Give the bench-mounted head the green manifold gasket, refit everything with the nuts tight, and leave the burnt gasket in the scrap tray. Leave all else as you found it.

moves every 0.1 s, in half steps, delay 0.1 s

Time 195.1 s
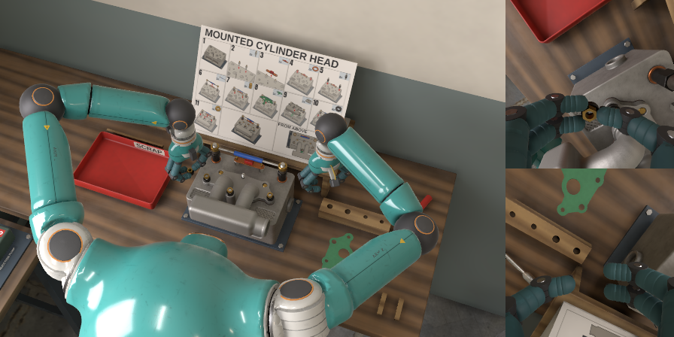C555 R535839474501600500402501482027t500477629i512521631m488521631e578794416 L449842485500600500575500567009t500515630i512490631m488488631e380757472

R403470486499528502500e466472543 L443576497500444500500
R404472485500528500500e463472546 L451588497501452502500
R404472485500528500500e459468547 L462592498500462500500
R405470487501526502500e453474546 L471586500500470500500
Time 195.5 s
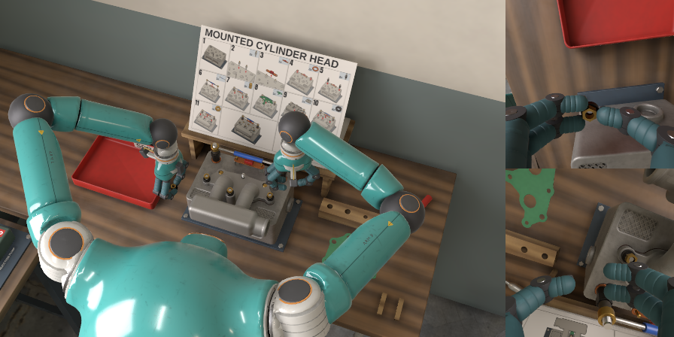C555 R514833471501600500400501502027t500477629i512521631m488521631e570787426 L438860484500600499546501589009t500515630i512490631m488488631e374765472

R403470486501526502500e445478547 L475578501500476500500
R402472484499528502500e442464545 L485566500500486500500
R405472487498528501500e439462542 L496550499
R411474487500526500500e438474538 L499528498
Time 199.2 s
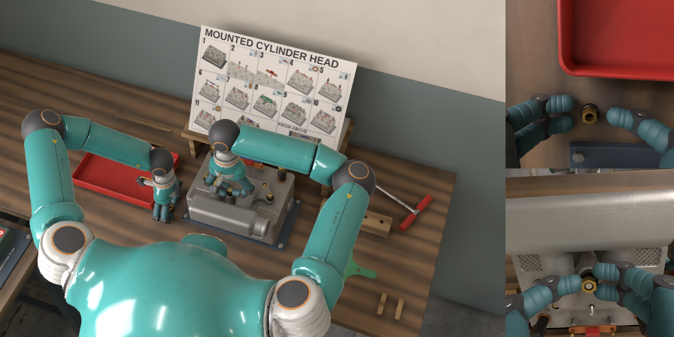C555 R480834467500600500406500535010t500484630i512511631m488510631e548784440 L435883484500600500536500593034t500527629i512476630m488476630e376778474

Rt500505497 Lt500498501i500499501m500500501
R501498502m500498498 L500498500t500494500i500501500
R501482502 L500478500t500491498i500504499m500503499
R504466499500498500500 L500450500t500491497i500505498m500505498
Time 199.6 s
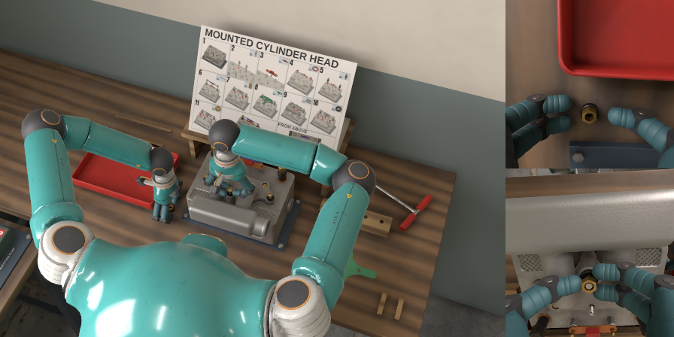C555 R480832467500600500406500535010t500484630i512511631m488511631e548783440 L435881484500600500536500593029t500522629i512476630m488476630e375777474

R517464493500486500500m500497498 L504424501500502500500
R530474489500470500500 L508412500500506500500t500503501i500501501m500501501e491444490
R548486485500452500500 L519410501500514500500t500504501
R561496479500438500500t500505497i500495497 L529410500498524501500t500505503i500499502
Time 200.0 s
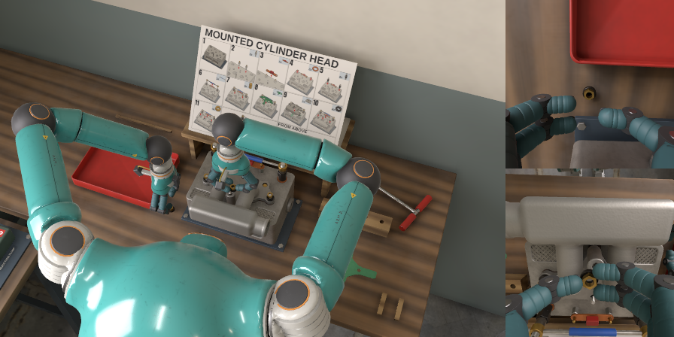C555 R485827466500600500402500521010t500484629i512511631m488511630e554780438 L436865484500600501539499592023t500519628i512479629m488480629e373766472

R566502477500434500500 L535412500498528501500
R568506477500434500500t500506497i500494497m500496498 L542414503500532500500t500501501
R566508477499434498500 L551422502501540502500
R564508478499432498500 L559428504501548502500
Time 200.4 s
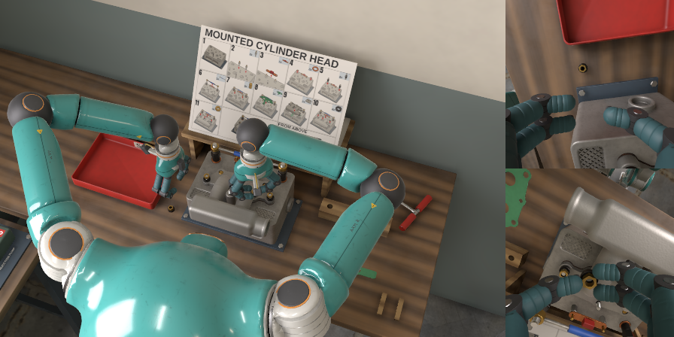C555 R499827460500600500404500472010t500484629i512511631m488511630e567782429 L444847485500600500558500581027t500522630i512478631m488479630e377758472

R564512476499432498500 L566440504498554501500e552474506
R564518476500434500500 L568448504498556501500
R557542480500442500500 L559458504500548500500
R547570483499450498500 L544472502500536500500
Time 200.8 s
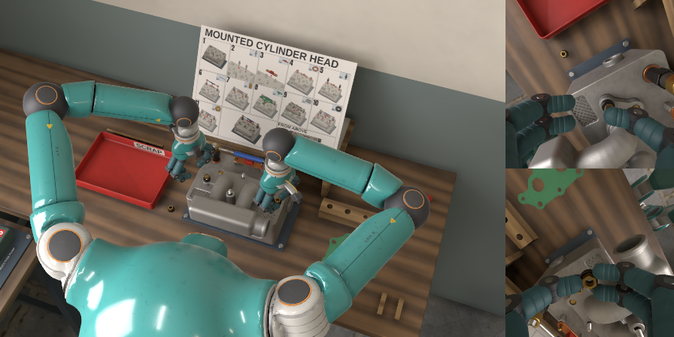C555 R513831455500600500429500430010t500484630i512511631m488511630e578784418 L458834485499600500585501552027t500522629i512478631m488479630e389754473

R536588488499462498500 L524486504500520500500
R526594491500472500500
R523598492500476500500e515538473 L500500500
R523596492500476500500
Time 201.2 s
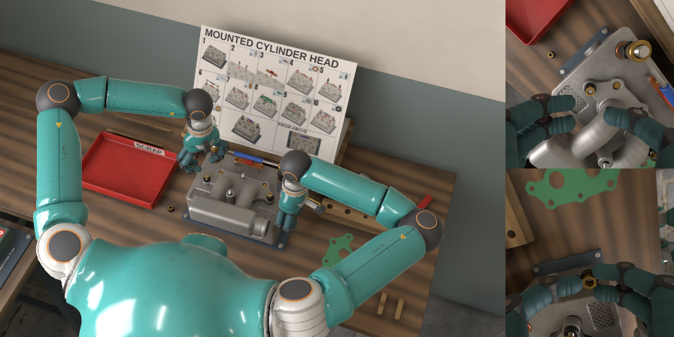C555 R520850453500600500450500414010t500484630i512511631m488511630e582793411 L463831486499600500591501541027t500522629i512478631m488479630e391754474

R521592492500478500500
R517584493502480499500
R509570495502488499500
R503550497
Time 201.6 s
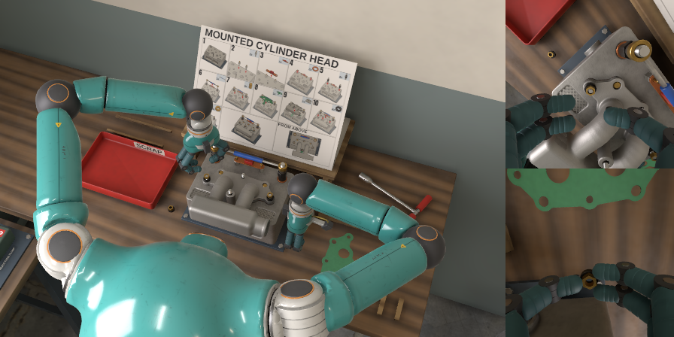C555 R525869451500600500464500407010t500484630i512511631m488511630e583801407 L463831486500600500591500541027t500522629i512478631m488479630e391754474

R500528500
hold
R500500500
hold
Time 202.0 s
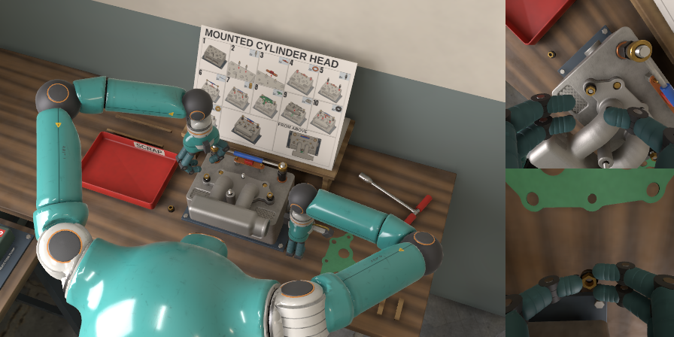C555 R525875451500600500464500407010t500484630i512511631m488511630e583803407 L463831486500600500591500541027t500522629i512478631m488479630e391754474

R500502500 L500504500
R500516500 L500524500
R500530500 L500548500
R500530500 L501558502
R500522500 L501558502
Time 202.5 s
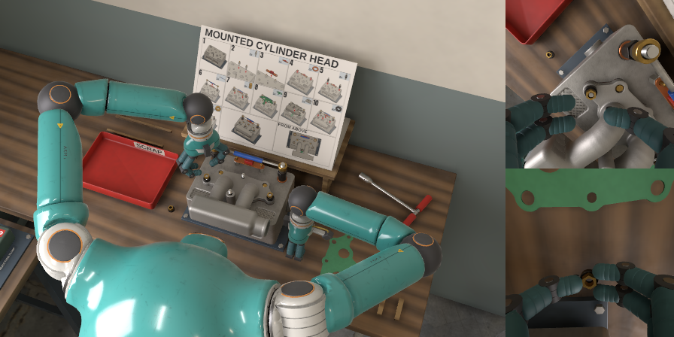C555 R525879451500600500464500407010t500484630i512511631m488511630e582806406 L463838486499600500591501541027t500522629i512478631m488479630e392758475

R500512500 L500546500
L500536500
L500518500
hold
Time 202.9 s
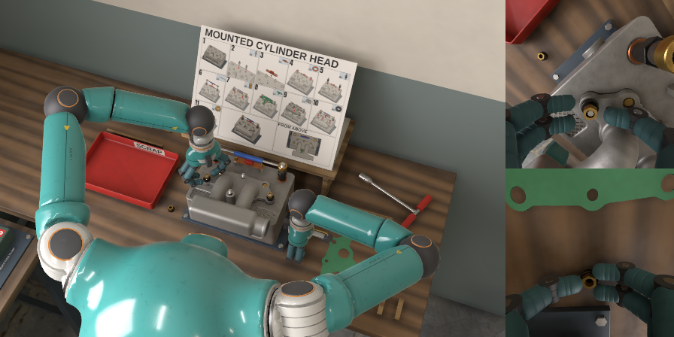C555 R525881451501600500464500407010t500484630i512511631m488511630e582807406 L463847486499600500591501541027t500522629i512478631m488479630e393763476

hold
hold
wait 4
Rt500503498i500497498m500498499 Lt500495500i500505500m500505500
Rt500500499i500499500m500499500
